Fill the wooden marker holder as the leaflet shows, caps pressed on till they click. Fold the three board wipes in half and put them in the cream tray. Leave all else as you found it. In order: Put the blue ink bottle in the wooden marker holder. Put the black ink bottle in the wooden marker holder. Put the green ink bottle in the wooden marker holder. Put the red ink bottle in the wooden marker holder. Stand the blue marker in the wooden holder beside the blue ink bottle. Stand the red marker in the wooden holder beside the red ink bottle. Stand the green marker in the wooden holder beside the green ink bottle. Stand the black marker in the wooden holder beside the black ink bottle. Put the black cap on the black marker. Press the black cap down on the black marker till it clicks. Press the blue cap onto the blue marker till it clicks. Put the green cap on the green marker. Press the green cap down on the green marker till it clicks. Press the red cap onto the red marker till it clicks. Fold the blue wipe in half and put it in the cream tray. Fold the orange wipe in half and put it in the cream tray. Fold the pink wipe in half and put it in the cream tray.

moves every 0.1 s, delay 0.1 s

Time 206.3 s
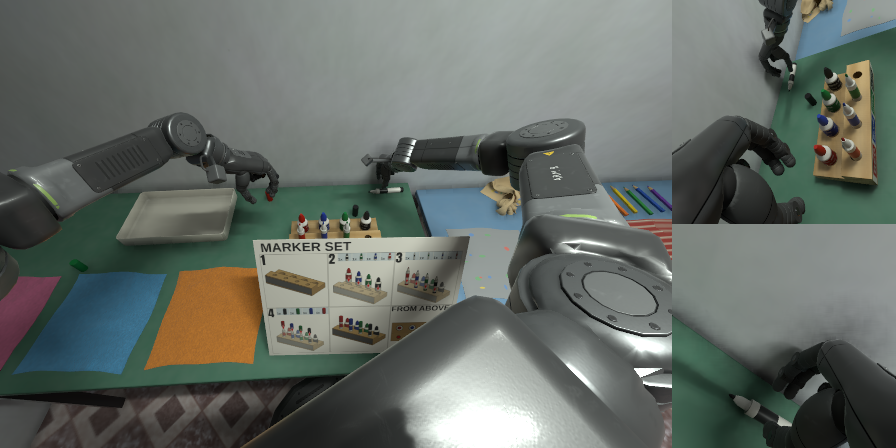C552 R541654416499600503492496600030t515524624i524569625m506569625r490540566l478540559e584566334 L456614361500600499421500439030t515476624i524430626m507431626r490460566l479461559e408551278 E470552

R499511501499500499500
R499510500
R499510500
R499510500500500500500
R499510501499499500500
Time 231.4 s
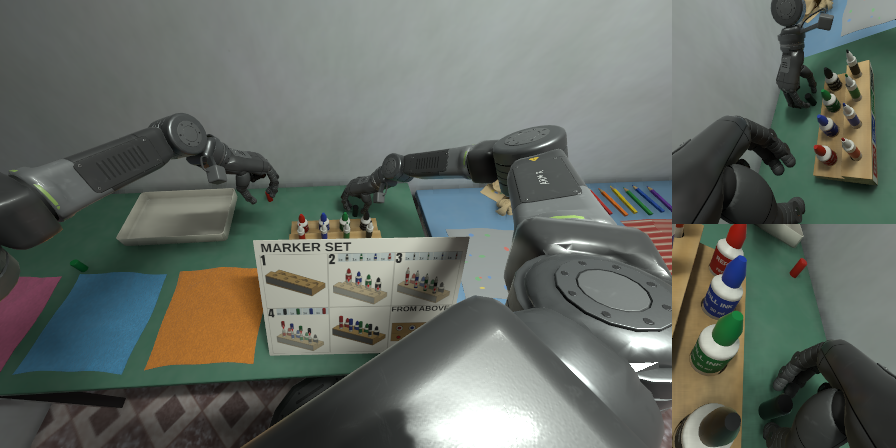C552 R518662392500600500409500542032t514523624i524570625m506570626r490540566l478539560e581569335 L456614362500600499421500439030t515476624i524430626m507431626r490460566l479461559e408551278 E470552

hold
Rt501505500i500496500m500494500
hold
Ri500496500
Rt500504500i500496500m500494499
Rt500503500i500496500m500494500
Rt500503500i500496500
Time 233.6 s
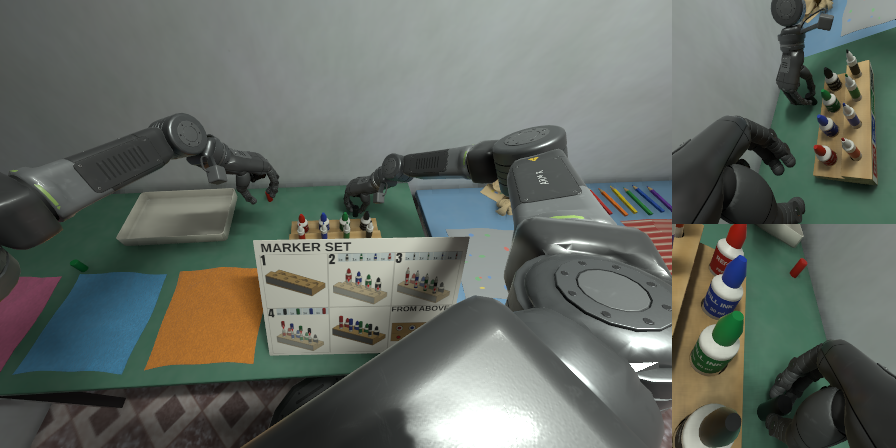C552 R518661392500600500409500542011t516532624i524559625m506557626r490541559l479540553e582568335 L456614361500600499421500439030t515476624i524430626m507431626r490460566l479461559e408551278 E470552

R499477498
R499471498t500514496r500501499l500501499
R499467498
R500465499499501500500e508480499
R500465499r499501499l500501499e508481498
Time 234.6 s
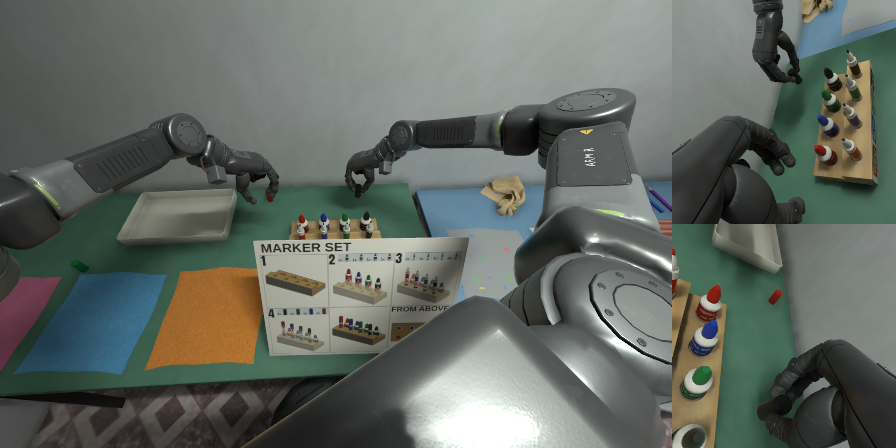C552 R519634390500600500410500543011t515532624i524559625m506557626r490542556l478542551e592552331 L456615362500600499421500439030t515476624i524430626m507431626r490460566l479461559e408552278 E470552

R505472479t500515495m499492496r500501500
R505475477t500514496
R505478476t501516495i498492497m500491496
R505484473t501514496i498493498m500492497
R505489470
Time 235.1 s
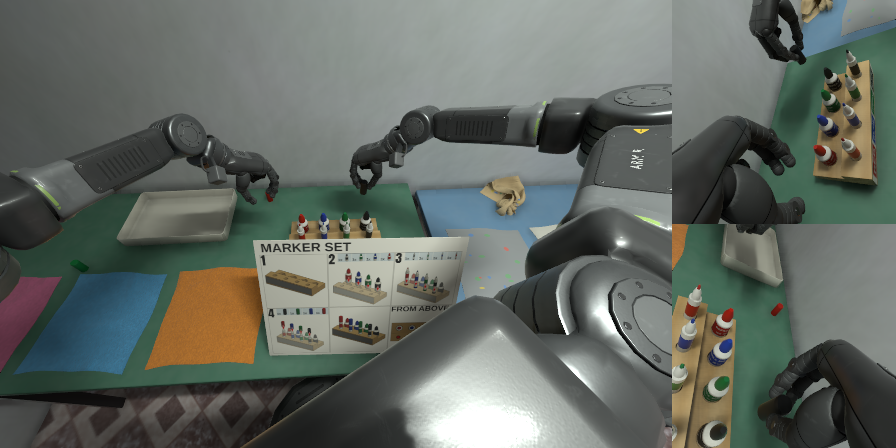C552 R522622379500600500410500543011t515532624i524559625m506557626r490543556l478542551e602549323 L456615362500600499421500439030t515476624i524430626m507431626r490460566l479461559e408552278 E470552

R505495467
R505497467
R505500467t500516495i498492497m500492496
R504502470t500518494i498491496m500491495
R503507476t500514495i499493497m500493496
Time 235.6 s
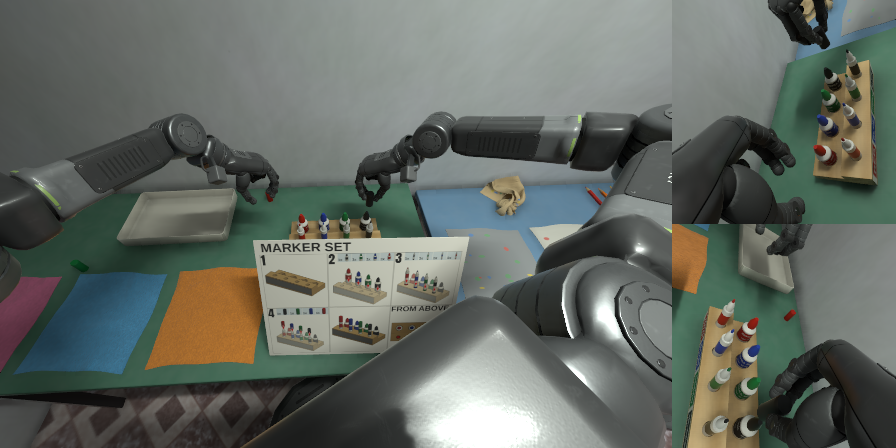C552 R524621365500600500410500543011t515532624i524559625m506557626r490543556l478542551e610551315 L456615362500600499421500439030t515476624i524430626m507431626r490460566l479461559e408552278 E470552

R501510484t500515495m500492496
R500510491t500514496m500493497
R500507496
R500504497
hold
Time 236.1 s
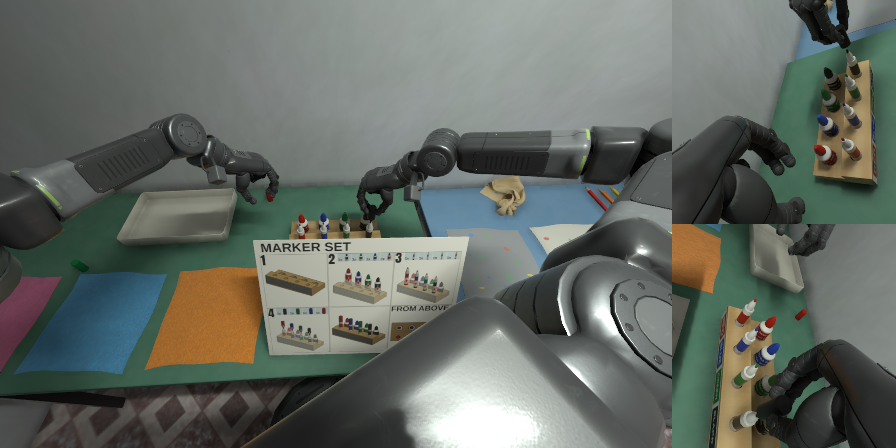C552 R525626359500600499410500543011t515532624i524559625m507557626r490543556l478542551e611552314 L456615362500600499421500439030t515476624i524430626m507431626r490460566l479461559e408552278 E470552

hold
hold
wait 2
R499499499501500500500
R499500499502500500500
R500501499503500500500
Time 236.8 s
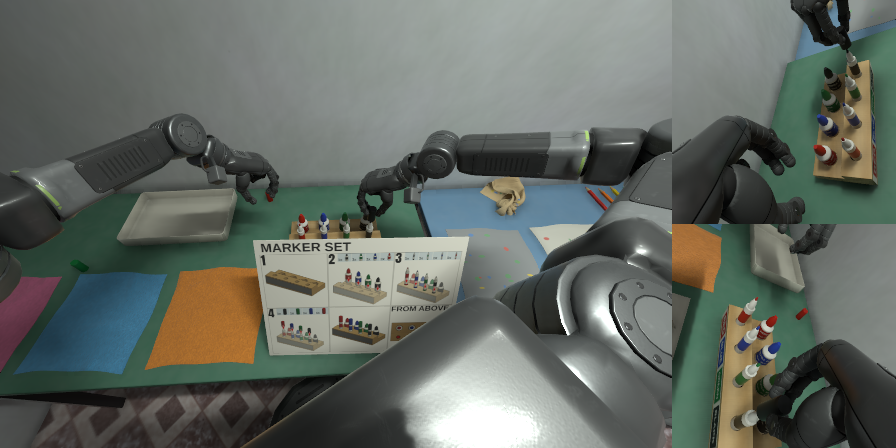C552 R525626359500600500410500543011t515532624i524559625m507557626r490543556l478542551e611552314 L456615362500600499421500439030t515476624i524430626m507431626r490460566l479461559e408552278 E470552

R500501499503500501500
R500501498503500501500
hold
R500500498502500500500
hold
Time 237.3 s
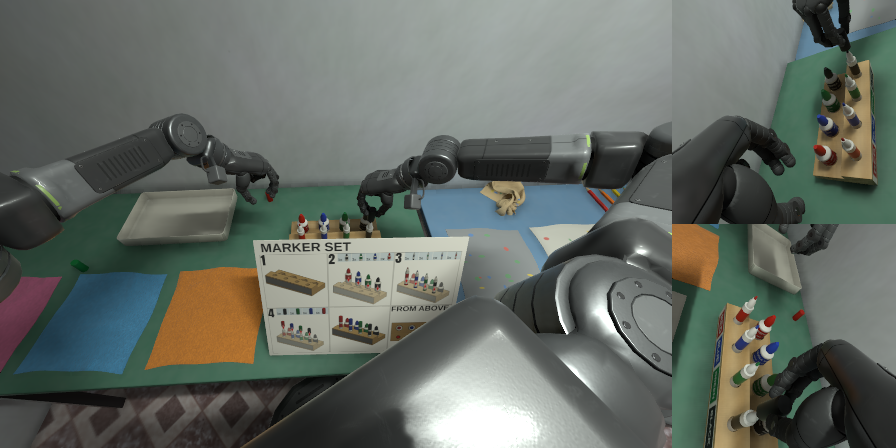C552 R525627359499600505410497543011t515532624i524559625m507557626r490543556l478542551e612552313 L456615362500600499421500439030t515476624i524430626m507431626r490460566l479461559e408552278 E470552

R499500499
R499501499
R499502499
R500503498
R500504498
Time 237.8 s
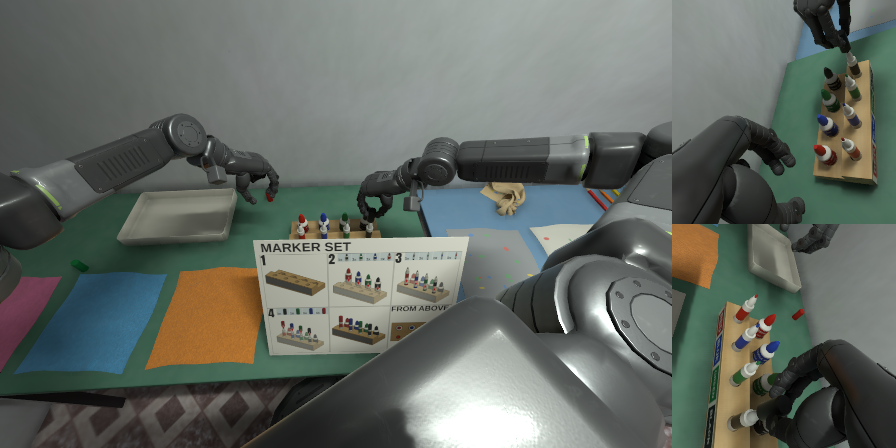C552 R525628359499600505410497543011t515532624i524559625m507557626r490543556l478542551e611552313 L456615362500600499421500439030t515476624i524430626m507431626r490460566l479461559e408552278 E470552

R500504499
R499504499
R499503499
R499504498
R500504498
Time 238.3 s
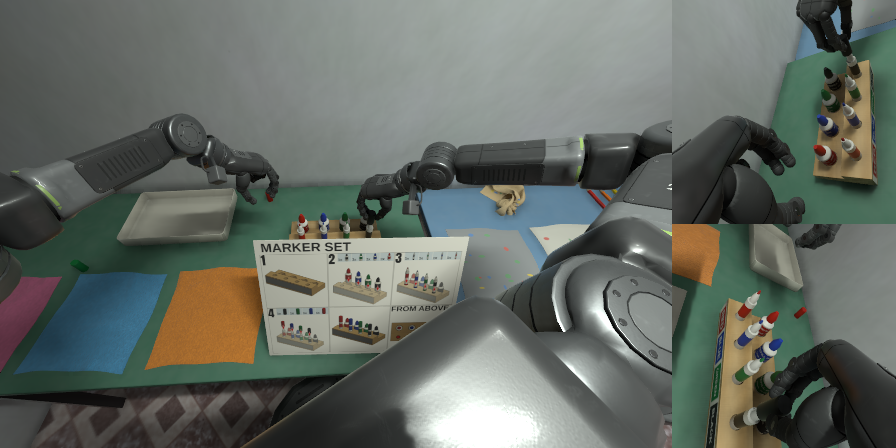C552 R525631360499600505410497543011t515532624i524559625m507557626r490543556l478542551e611553314 L456615362500600499421500439030t515476624i524430626m507431626r490460566l479461559e408552278 E470552

R500504498
R500503499
R499503499
R499504499
R499504499
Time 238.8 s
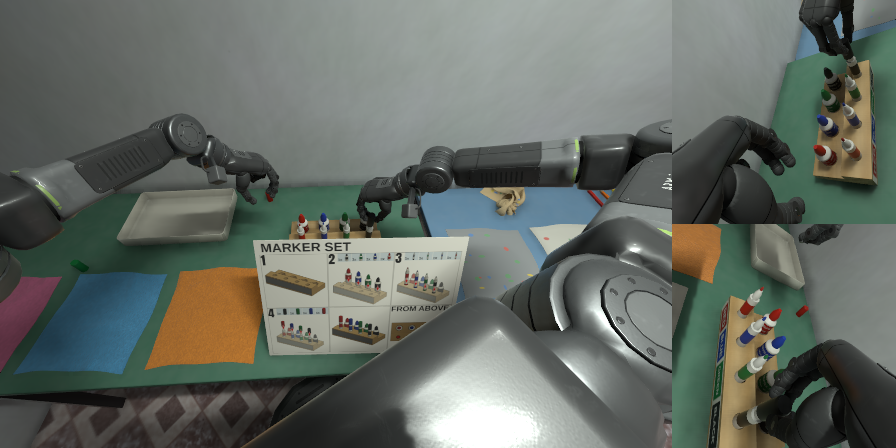C552 R525633360499600505410497543011t515532624i524559625m507557626r490543556l478542551e610553315 L456615362500600499421500439030t515476624i524430626m507431626r490460566l479461559e408552278 E470552

R500504499
R500503498
hold
R499500498t501515495m499492496
hold
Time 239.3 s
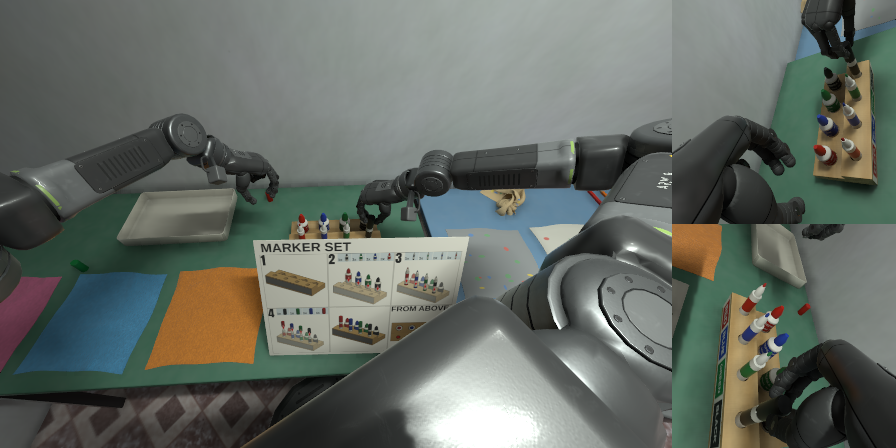C552 R525635359499600505410497543011t515532624i524559625m507557626r490543556l478542551e610553315 L456615362500600499421500439030t515476624i524430626m507431626r490460566l479461559e408552278 E470552

hold
hold
Rt502521493i498490497m499489495
R500499499t502524491i497488496m499487494
R500500499
Rt502524491m499487493
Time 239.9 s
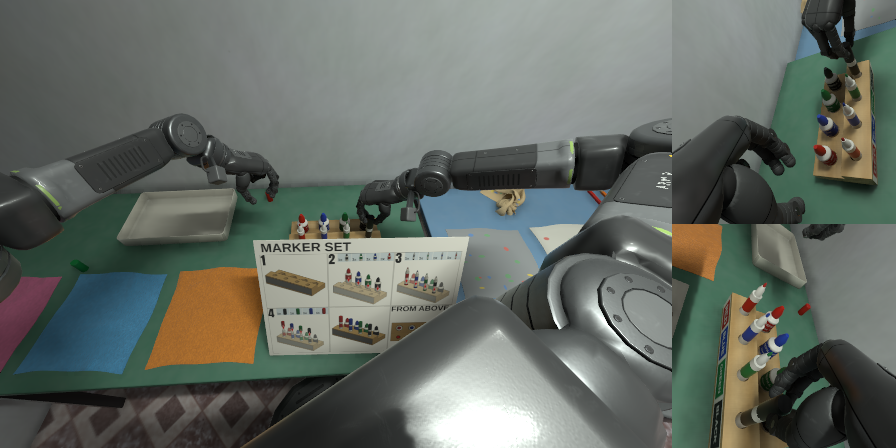C552 R525635360499600505410497543010t516533624i524559625m506557626r490543556l478542551e610553315 L456615362500600499421500439030t515476624i524430626m507431626r490460566l479461559e408552278 E470552

R499501498
Rt502526490i498487495m499486493
Rm500487493
R500502499t502528488i497485494m500485492
Rt503531486i497483493m501484491
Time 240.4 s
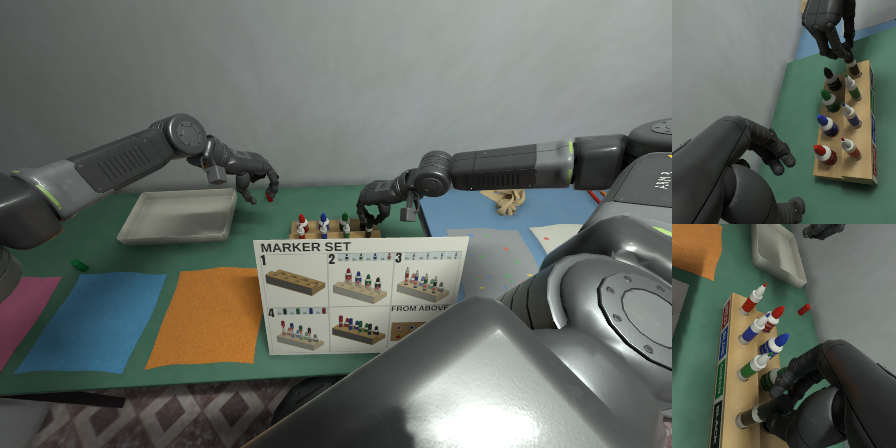C552 R525635360499600505410497543009t516534624i524559625m505556625r490543556l478542551e609553316 L456615362500600499421500439030t515476624i524430626m507431626r490460566l479461559e408552278 E470552

Rt503532485m501483491
R500502498i497482492m503484491
R500503499i494477490m503492496
Rt503525488i492473488m502497499
R501503499i490472487m501498500
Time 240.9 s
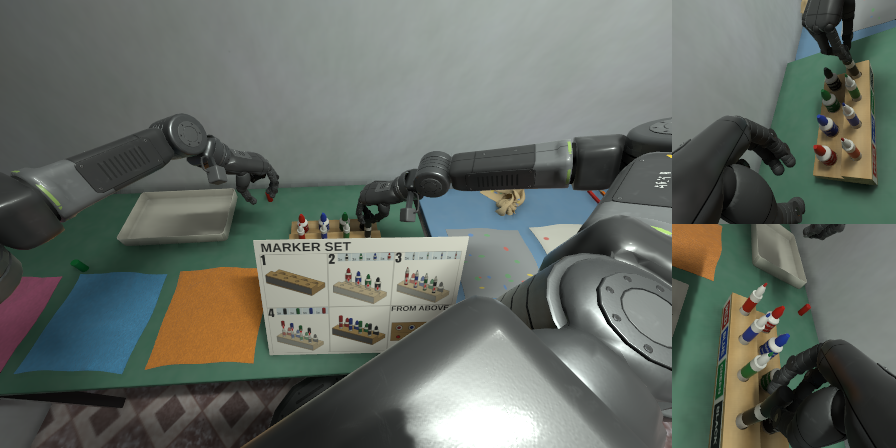C552 R525636360499600505410496543000t516540622i531561626m505546620r490543556l478542551e609553316 L456615362500600499421500439030t515476624i524430626m507431626r490460566l479461559e408552278 E470552

Rt504527487i490482493m499493496
Rm499495497
hold
R500503499500500499500t501527486i492478491m499497498
R500503499
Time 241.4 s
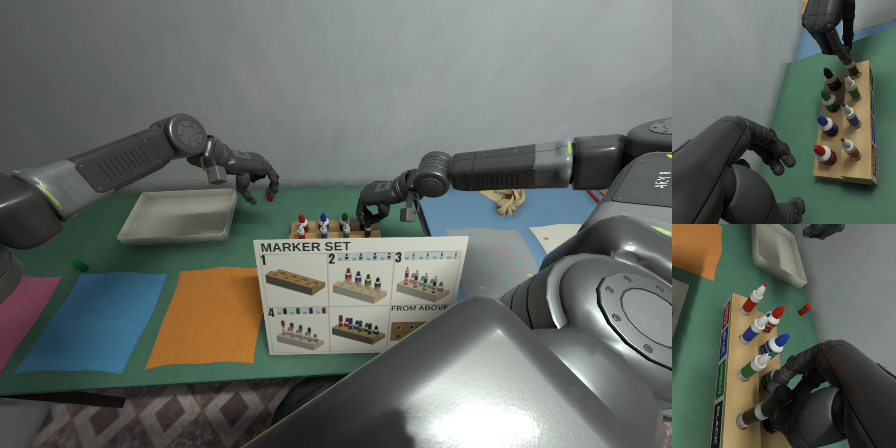C552 R525636360498600505410496543000t515542622i528563627m504544619r490543556l478542551e609553316 L456615362500600499421500439030t515476624i524430626m507431626r490460566l479461559e408552279 E470552

Rt504523488i492477491
Rt503517492i494482494
R501501499t501506498i499493499m501499500
R501500500t500499500i501499500m500501500
Rt500498500i501500499
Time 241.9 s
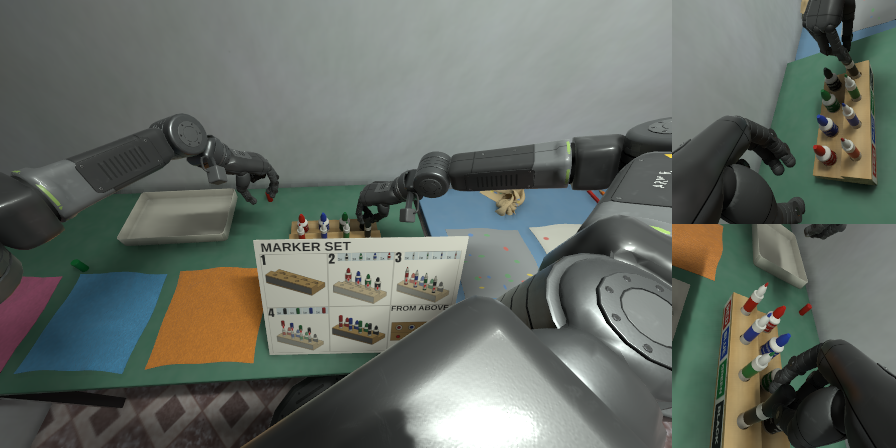C552 R525636360499600505410497543000t515543621i528565627m504545620r490543556l478542551e609553316 L456615362500600499421500439030t515476624i524430626m507431626r490460566l479461559e408552279 E470552

R500500499t499498500i500500499m499502500
Rt499498500i500501499m499503501
Rt499492501i498502499m498512503r500499502l500499502
Rt499484502i497507499m499521505r500497504l500499503
Rt500484502i497508498m501522504r500498506l501498506
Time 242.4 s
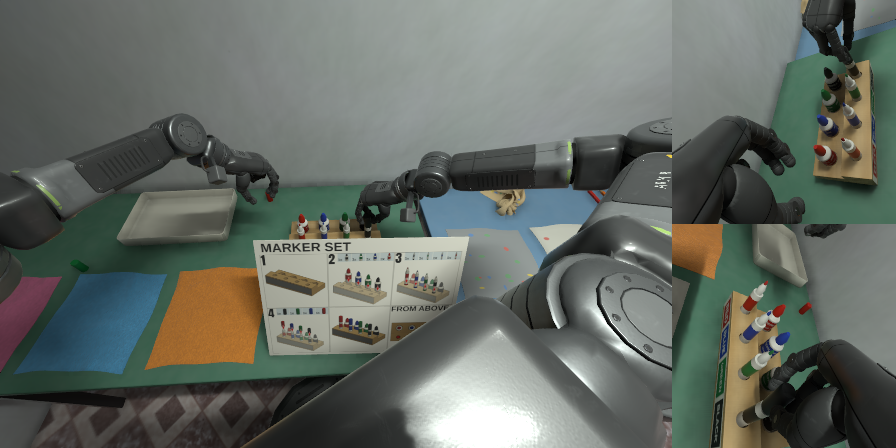C552 R525636360499600505410497543008t515537622i528568626m502551621r490542557l478541552e609553316 L456615362500600499421500439030t515476624i524430626m507431626r490460566l479461559e408552278 E470552

Rt500489502i497506499m505523504r500499504l500500504
Ri498500500m504510502r500500502l500500502
Rt500498501i499497501m502502501r500500502l500500502
hold
Rr500500502
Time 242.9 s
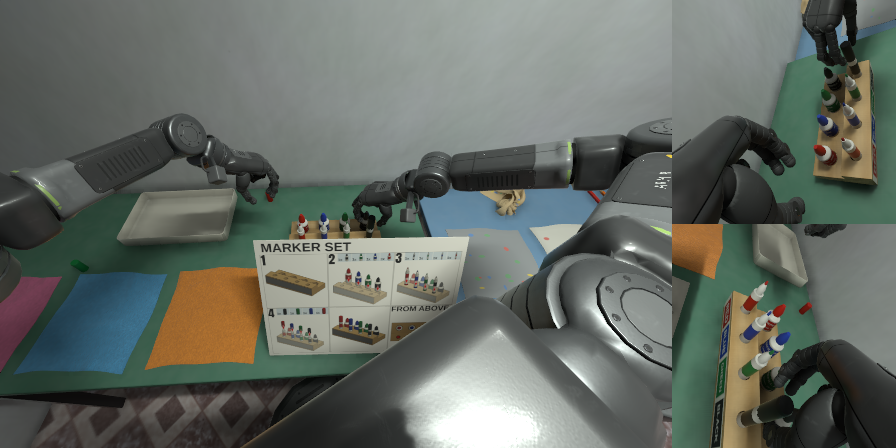C552 R525636360499600505410497543035t515523624i524573626m506573625r490540563l478540557e609553316 L456615362500600499421500439030t515476624i524430626m507431626r490460566l479461559e408552278 E470552

Rm500499500r500500502l501500502
Rr500500502
Rr500500502
Rl500499501
hold
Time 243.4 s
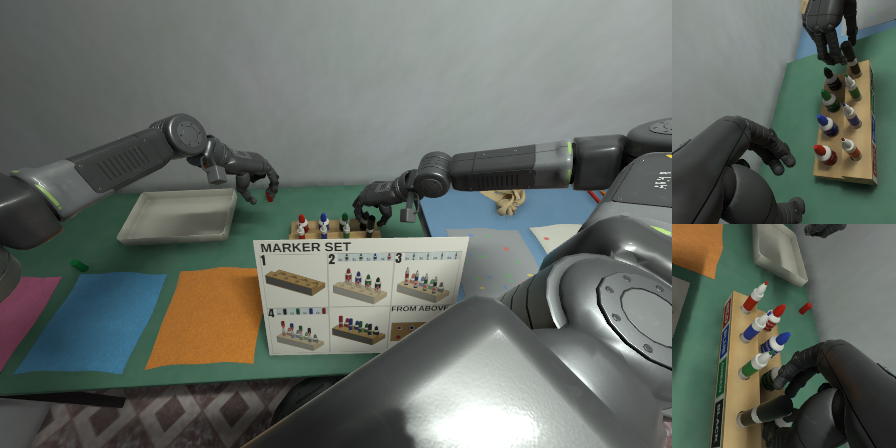C552 R525636360499600505410497543034t515523625i524572626m506571625r490540565l479540559e609553316 L456615362500600499421500439030t515476624i524430626m507431626r490460566l479461559e408552278 E470552

hold
hold
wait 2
R499497499
R499495499
R499491499
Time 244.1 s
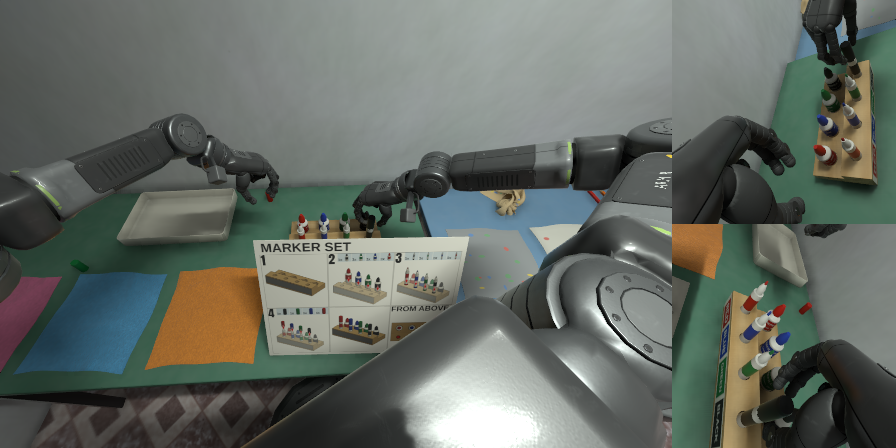C552 R525636360499600505410497543034t515523625i524572626m506571625r490540566l478539560e609553316 L456615362500600499421500439030t515476624i524430626m507431626r490460566l479461559e408552278 E470552

R500488498
R499484498499500500500
R499482499
R499483500498500499500
R499485500497499499500
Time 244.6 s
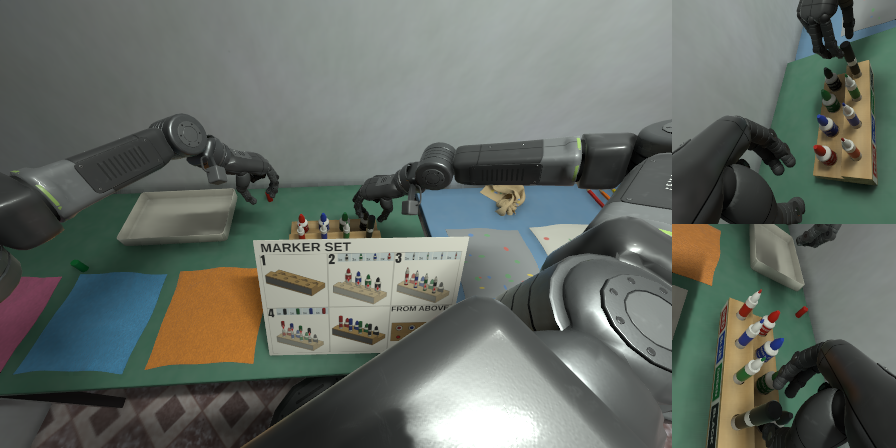C552 R525629360499600504410498543034t515523625i524572626m506571625r490540566l478539560e611552314 L456615362500600499421500439030t515476624i524430626m507431626r490460566l479461559e408552278 E470552

R498489500497499499500
R499493499498500500500
R499496499499500500500
hold
hold
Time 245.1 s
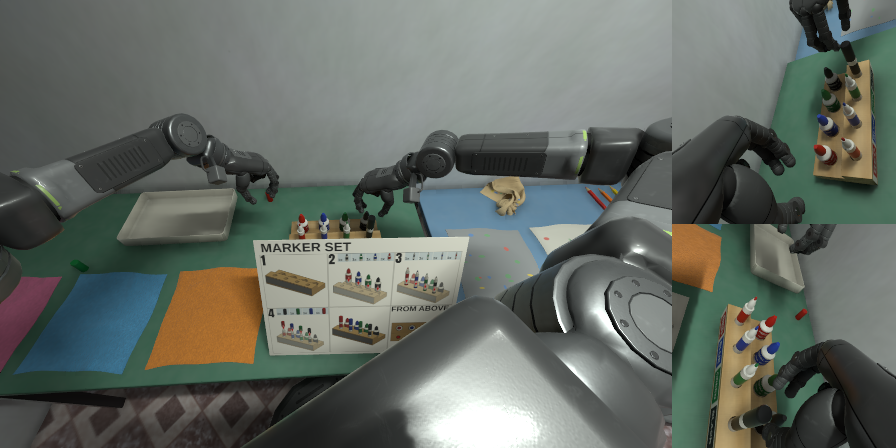C552 R525626360500600500409500542034t515523625i524572626m506571625r490540566l478539560e611552314 L456615362500600499421500439030t515476624i524430626m507431626r490460566l479461559e408552278 E470552

hold
Rt505502500i500504500m500501500
Rt529515497i501523499m501513503r500499505l501500501
Rt548535485i502545492m500541502r498509534l500500514
Rt548554469i502562475m499560492r494551554l492523541
Rt522562457i501548474m498562479r493593534l483564538
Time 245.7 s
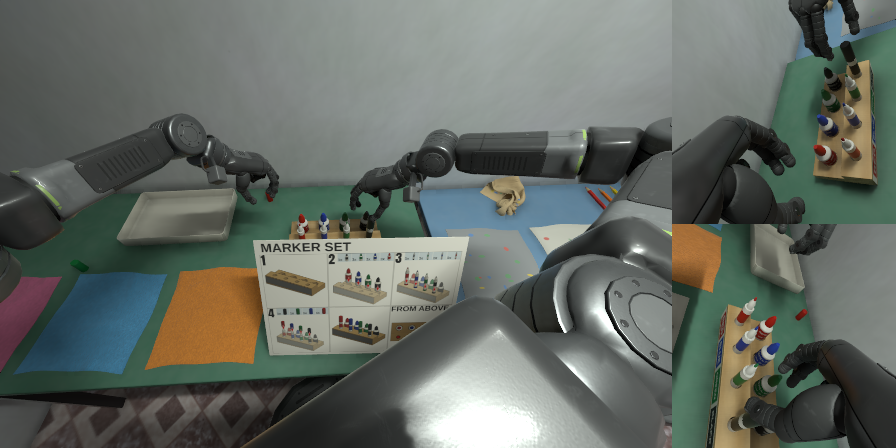C552 R524626360500600500409500542045t562552613i526615619m506609628r488548600l479539577e610552314 L456615362500600499421500439030t515476624i524430626m507431626r490460566l479461559e408552278 E470552

Rt494552461i500525482r492592502l481582510
Rt484530477i500508492r499557481l486563486
Rt489511493i499499502m499503497r500519487l495526484
Rt497494505i494478518m499480512r502495503
Rt495479512i490444528m499432515r502455518l502479513
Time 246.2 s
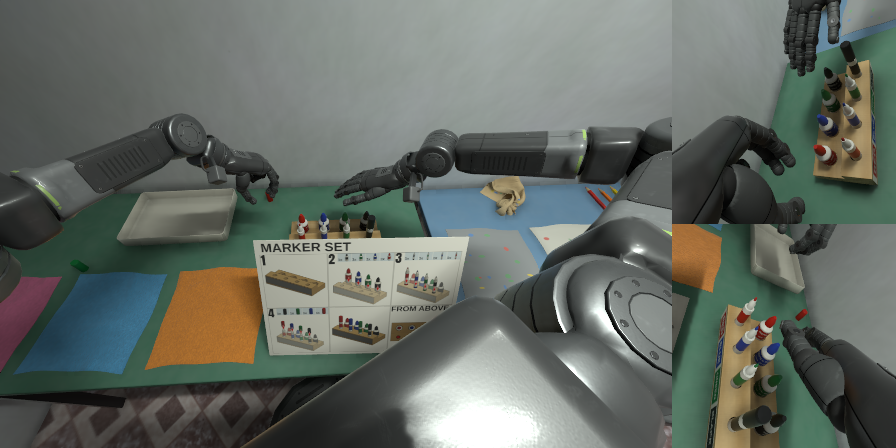C552 R524626360500600500409500542023t558601577i525637605m504643611r483639604l459620588e610552314 L456615362500600499421500439030t515476624i524430626m507431626r490460566l479461559e408552278 E470552

Rt485465512i492420522m501404483r506412499l511439511
Rt473456503i496433508m502421456r507413462l517422482
Rt471461494i500460498m502461456r505445451l515441463
Rt480475493i501486497r502484465l509477461
Rt490488497i500497499m501499495l504497482
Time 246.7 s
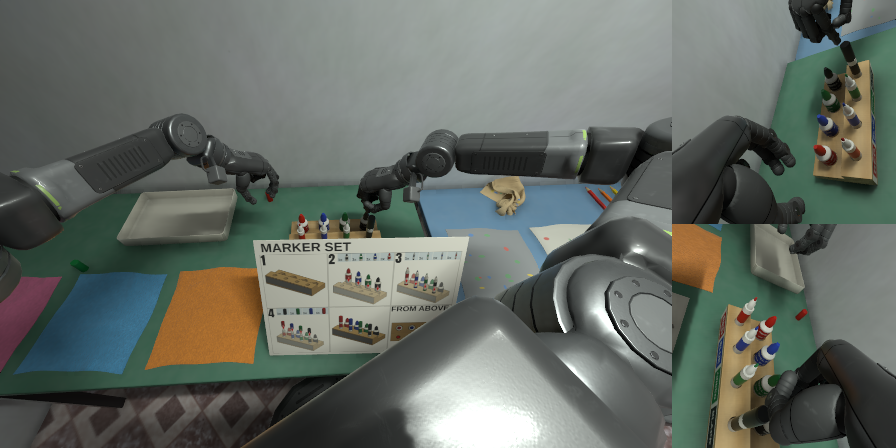C552 R524626360500600500409500542000t527549583i516554626m506544580r490540573l477538567e611552314 L456615362500600499421500439030t515476624i524430626m507431626r490460566l479461559e408552278 E470552

Rt497497498i501496499m500500495r500500494l501501493
Rt498498499i500497499r500501495
R500499498
R501500498t498499499
R502501497
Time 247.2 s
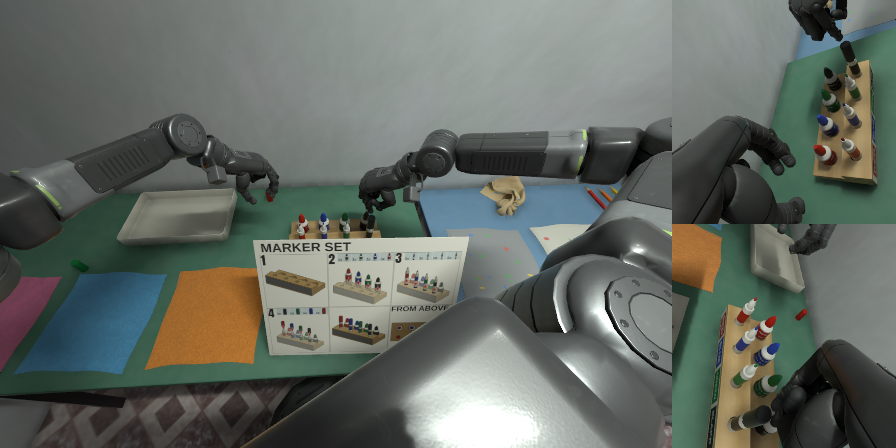C552 R525626360500600500409500542000t522544581i517548625m506544575r490541566l478539560e611552314 L456615362500600499421500439030t515476624i524430626m507431626r490460566l479461559e408552278 E470552

R502501497
R502502497
R502502497
R503502497
R503502496
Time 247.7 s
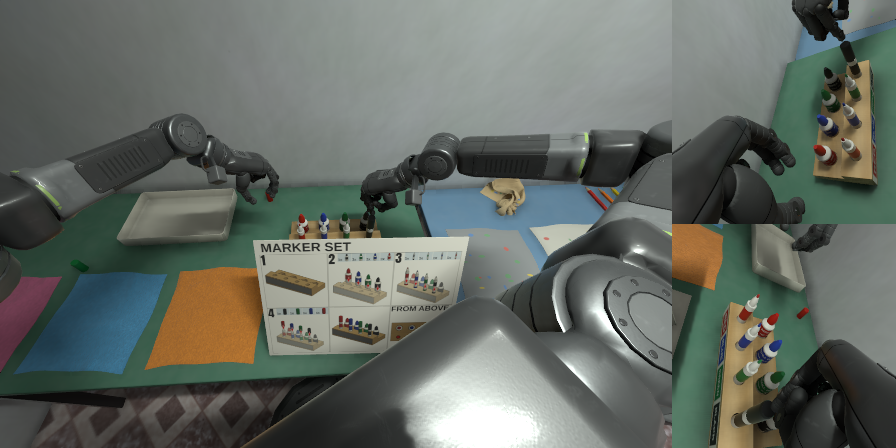C552 R526627359500600500409500542000t521544580i517548625m506544575r490541566l478539560e611552313 L456615362500600499421500439030t515476624i524430626m507431626r490460566l479461559e408552278 E470552

R503502497
R502501497
R501500498500501500500
R500500498
hold
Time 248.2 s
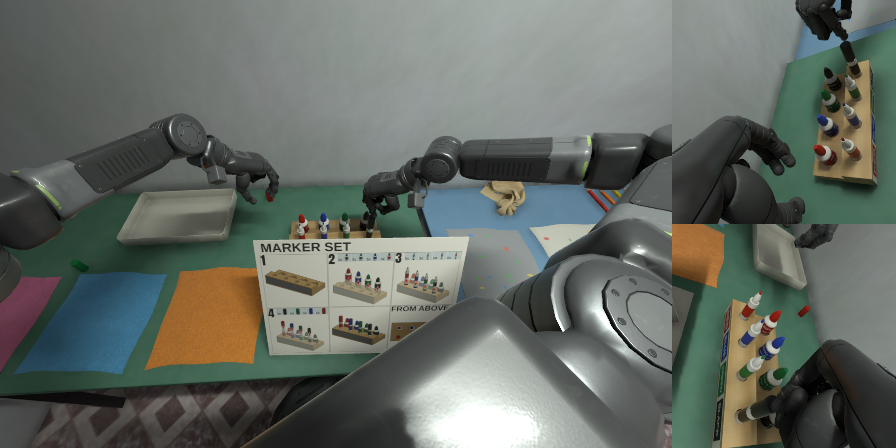C552 R527628359500600500410500543000t521544580i517548625m506544575r490541566l478539560e612553312 L456615362500600499421500439030t515476624i524430626m507431626r490460566l479461559e408552278 E470552

R499501499
R499501499
R500501498
R500500498
R500501498
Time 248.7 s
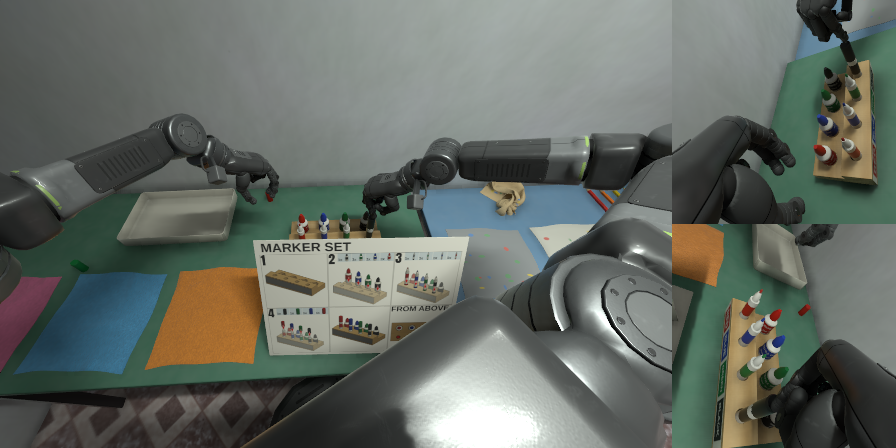C552 R527629358500600500410500543000t521544580i517548625m506544575r490541566l478539560e612553313 L456615362500600499421500439030t515476624i524430626m507431626r490460566l479461559e408552278 E470552

hold
R499501499
hold
R500502498
R500503498i500501500
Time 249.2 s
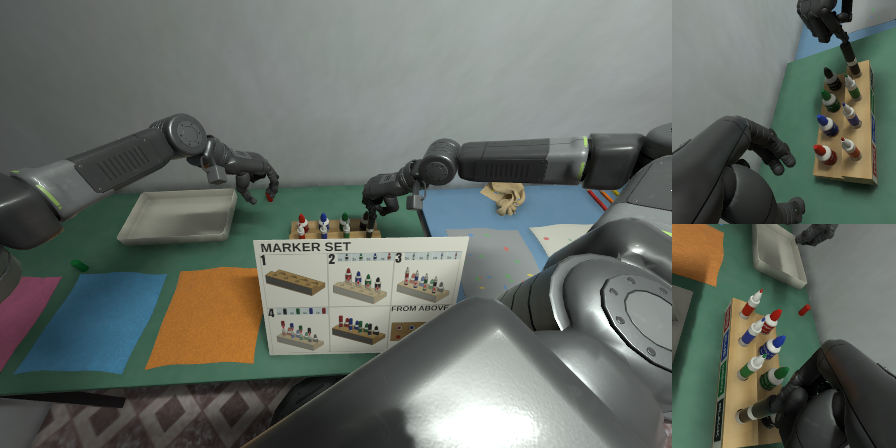C552 R527630359500600500410500543000t521544580i517547624m506544575r490541566l478539560e612553313 L456615362500600499421500439030t515476624i524430626m507431626r490460566l479461559e408552278 E470552

hold
R500503498
R501503498i499504502
R501504498i499505502
R501504498i499505502
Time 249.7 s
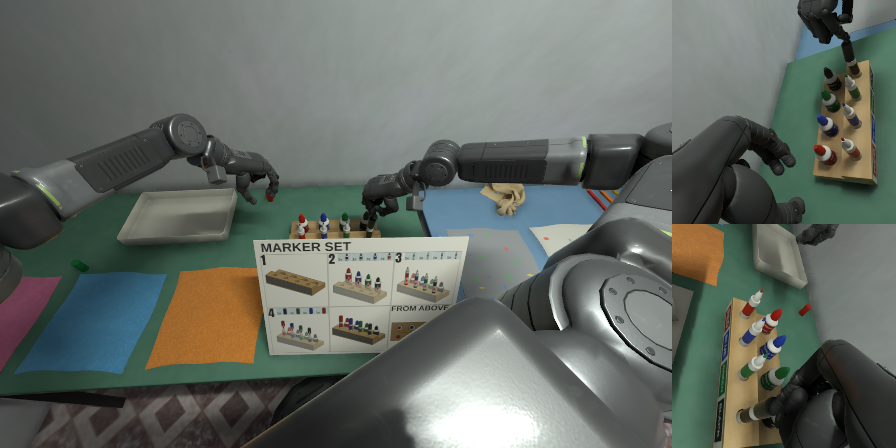C552 R527630359499600500410499543000t521544580i518544623m506544575r490541566l478539560e611553313 L456615362500600499421500439030t515476624i524430626m507431626r490460566l479461559e408552278 E470552

R500505498
R500506499i499503501
R501506499
hold
Ri499506502
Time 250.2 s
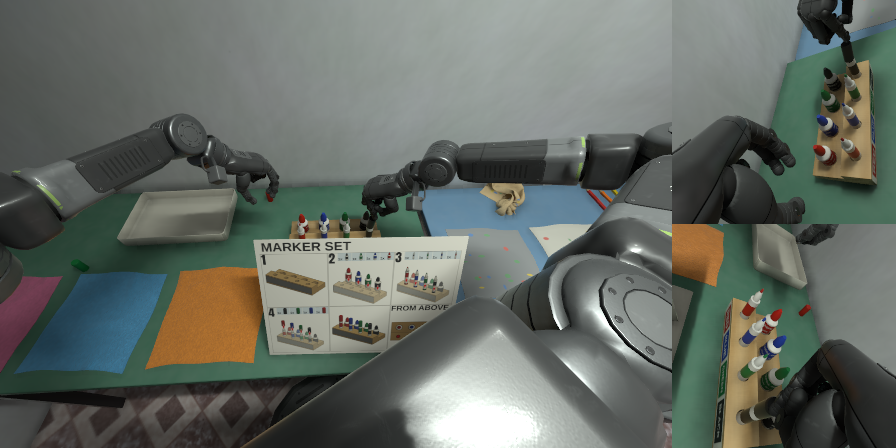C552 R527630359499600500410499543000t521543580i518543623m506544575r490541566l478539560e611553314 L456615362500600500421500439030t515476624i524430626m507431626r490460566l479461559e408552279 E470552

R501506498
Ri499507502
hold
Ri499508503
Ri498509503
R501505499
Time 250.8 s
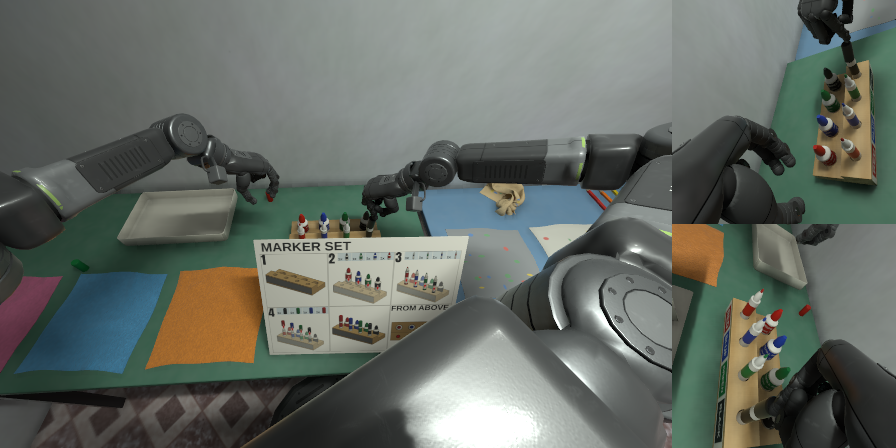C552 R527630359499600500410499543000t521543580i518543623m506544575r490541566l478539560e611553314 L456615362500600500421500439030t515476624i524430626m507431626r490460566l479461559e408552279 E470552

R501503499499500498500i498512504
R501502499i497514504
R500501500i497514504
R499502501i498513503
R497502502
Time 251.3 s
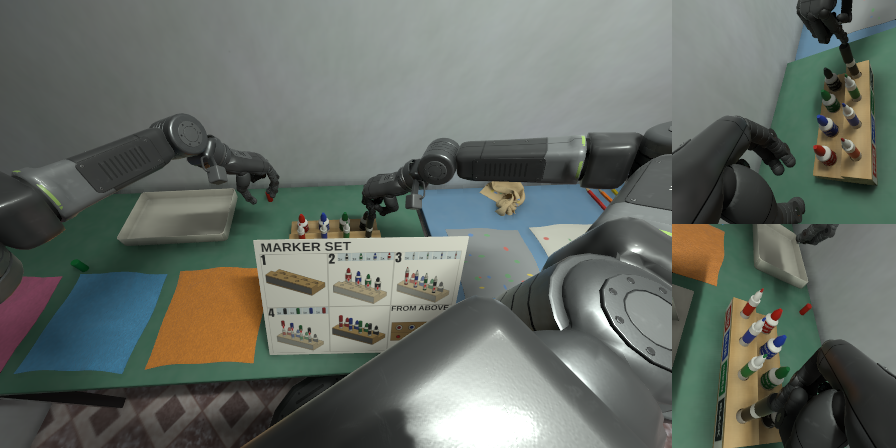C552 R526630359500600499410500543000t521544580i517551625m506544575r490541566l478539560e611553314 L456615362500600499421500439030t515476624i524430626m507431626r490460566l479461559e408552279 E470552

R497503502i499508502
hold
R499503501i499507502
hold
Ri499504501
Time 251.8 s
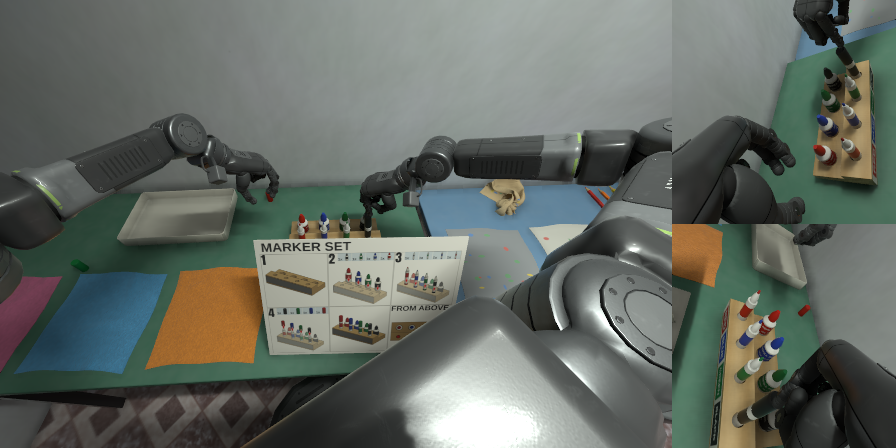C552 R525629360500600499410500543000t521544580i517552626m506544575r490541566l478539560e610552315 L456615362500600500421500439030t515476624i524430626m507431626r490460566l479461559e408552279 E470552

Ri499502501
hold
Ri499501500
Ri499503501
hold
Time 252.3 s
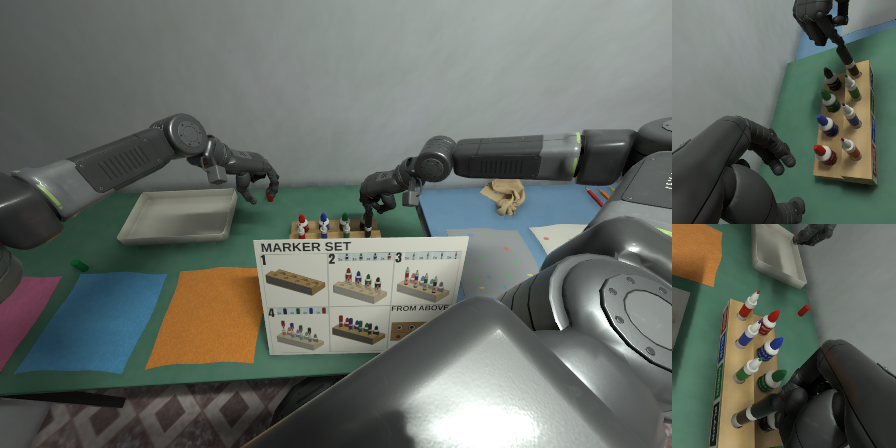C552 R525629360500600500410500543000t521544580i517550625m506544575r490541566l478539560e610552315 L456615362500600499421500439030t515476624i524430626m507431626r490460566l479461559e408552278 E470552

R501502498i499503501
R502501498
R502500498
R501498498i499502500
R501496498i500501500
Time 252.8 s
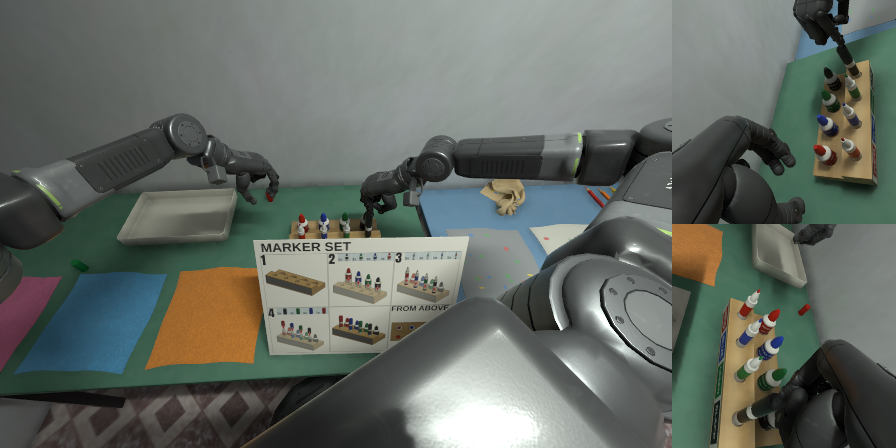C552 R526629360501600499410501543000t521544580i517551625m506544575r490541566l478539560e610552315 L456615362500600499421500439030t515476624i524430626m507431626r490460566l479461559e408552278 E470552

R501494498i499502500
R501493498i500497499
R500494497i501495499
R500495498i500497499
Ri500498500
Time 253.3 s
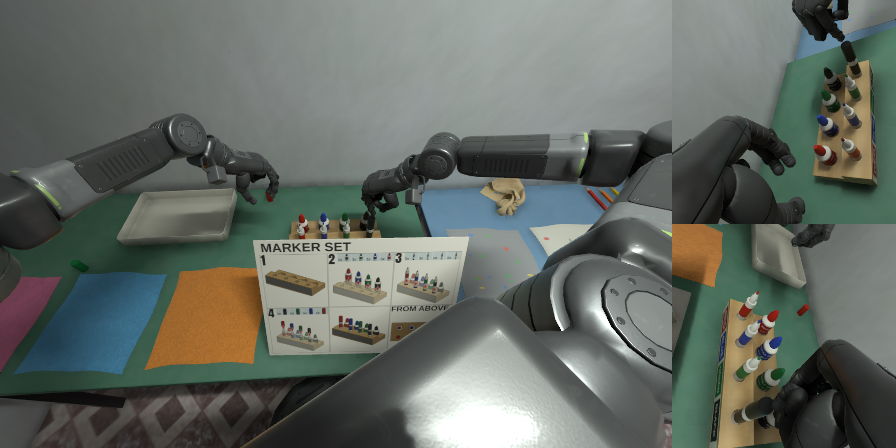C552 R526627360501600499410501543000t521544580i517548625m506544575r490541566l478539560e611552313 L456615362500600499421500439030t515476624i524430626m507431626r490460566l479461559e408552278 E470552

hold
hold
R499499498500499500500
R499499498500499501500
R499499498501498502500
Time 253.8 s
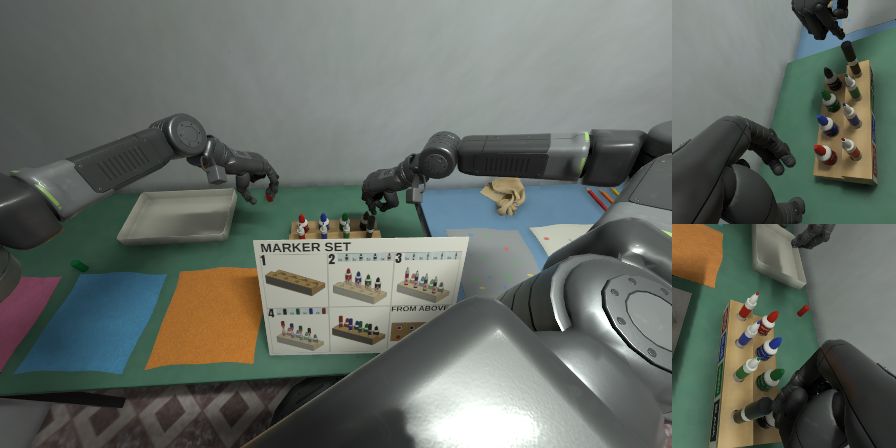C552 R526627360500600499409501542000t521544580i517548624m506544575r490541566l478539560e611552313 L456615362500600499421500439030t515476624i524430626m507431626r490460566l479461559e408552278 E470552

R499500498501498503500
R499501498501497505500
R499501498500496506500
R500501498500496506500
R499501499501496506500
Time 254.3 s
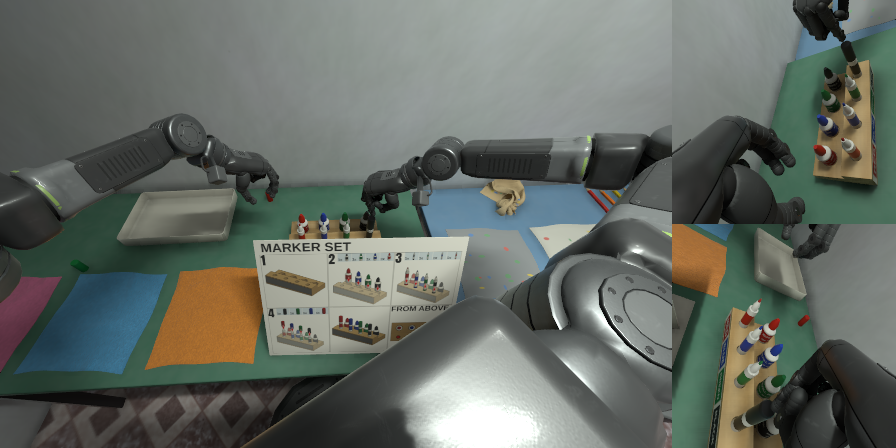C552 R526628359493600500407493537000t521544580i517548624m506544575r490541566l478539560e612553312 L456615362500600499421500439030t515476624i524430626m507431626r490460566l479461559e408552278 E470552

R499501498501496506500
R499501498501496507500
R499501499501496506500
R499500499501496506500
R498500499501497504500
